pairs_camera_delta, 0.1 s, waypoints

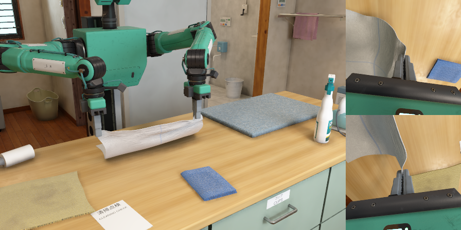R -244 57 1052, 3 96 29, 40 25 -88, 2. L 89 1 1202, 3 96 29, 49 24 -84, 2. Camera 543, 0 -94 -34

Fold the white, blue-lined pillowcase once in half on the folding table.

R: position x=-8 y=-33 z=+5 rotation rx=+1.1 ry=+0.3 rz=+0.6 grip=+3 | L: position x=+11 y=-29 z=-6 rotation rx=+0.8 ry=+5.4 rz=+2.1 grip=+2
